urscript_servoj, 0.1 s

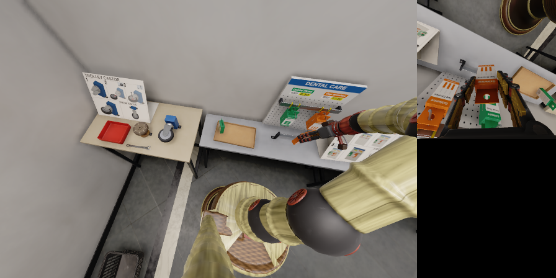R joints 37 8 26 104 23 39 -84, 491 -267 241, 22 13 -97, -49 87 1, 55. Torso joints 275. Base. Camera 36 201 945, 42 9 -90, 21 -98 0
servoj([0.6527, 0.1341, 0.4616, 1.8113, 0.3976, 0.6732, -1.4704])
rq_move(149)
set_torso([0.275])
set_base([0.000, 0.000, 0.0000])

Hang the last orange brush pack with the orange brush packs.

servoj([0.7005, 0.1659, 0.4341, 1.7728, 0.3541, 0.6393, -1.2202])
rq_move(153)
